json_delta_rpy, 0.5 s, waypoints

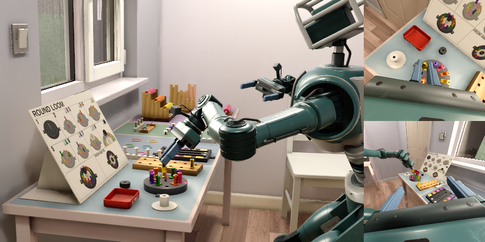R 327 -253 989, 51 86 -7, 83 -47 28, 110. L 495 284 848, 54 38 -75, 58 -82 0, 14. Base. Camera 20 1576 1259, 30 -93 -21, -95 -32 2

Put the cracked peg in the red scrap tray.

{"right": {"position": {"x": 0.0, "y": 0.2, "z": 0.0}}, "left": {"position": {"x": 84.3, "y": 106.5, "z": -6.1}, "grip": 0.04}, "base": {"forward": -0.1, "left": 0.0, "turn_left": 0.0}}
